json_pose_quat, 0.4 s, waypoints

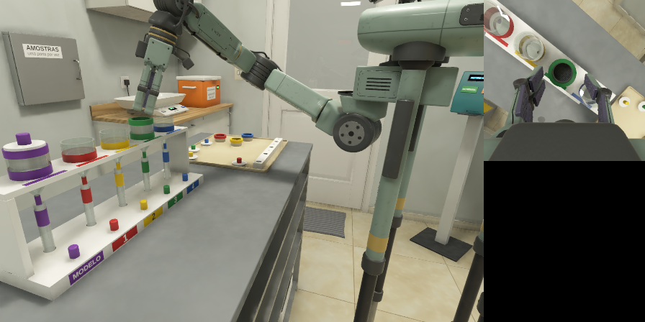R 626 418 254, 20 27 -94, 81 -59 0, 72. Base. Camera 22 837 343, 56 -77 -32, -80 -59 2
{"arm": {"position": [0.626, 0.418, 0.254], "rotation": [0.078, -0.878, -0.447, -0.152], "gripper": 0.072}, "base": [0.000, 0.000, 0.000]}

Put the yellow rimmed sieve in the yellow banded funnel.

{"arm": {"position": [0.644, 0.333, 0.276], "rotation": [0.070, -0.899, -0.402, -0.157]}}
